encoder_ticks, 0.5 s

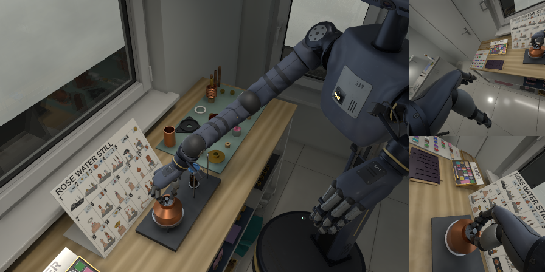R joints 44 9 -44 64 14 -63 35, 677 -78 148, 0 0 -100, 100 4 0, 17, tips 15 31 124, 24 64 125, 6 62 125, -10 41 62, -21 39 57. L joints 50 78 -10 128 83 -99 40, 410 351 521, 0 0 -100, -100 0 0, 96, tips 15 12 123, 21 -106 124, 4 -106 125, -13 -107 122, -28 -104 102. Torso joints 799. Base. Camera 810 645 1077, -26 -70 -66, -94 33 2
2551,2145,1551,2781,2206,1326,2448,17,15,31,124,24,64,125,6,62,125,-10,41,62,-21,39,57,2616,2938,1931,3506,2989,917,2505,96,15,12,123,21,-106,124,4,-106,125,-13,-107,122,-28,-104,102,799,0,0,2048

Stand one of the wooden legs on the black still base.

2559,2168,1550,2837,2221,1277,2457,20,15,30,125,24,64,125,6,64,125,-10,41,65,-21,39,60,2612,2940,1932,3508,2990,920,2506,96,15,12,123,21,-106,124,4,-106,125,-13,-107,122,-28,-104,102,800,0,0,2048
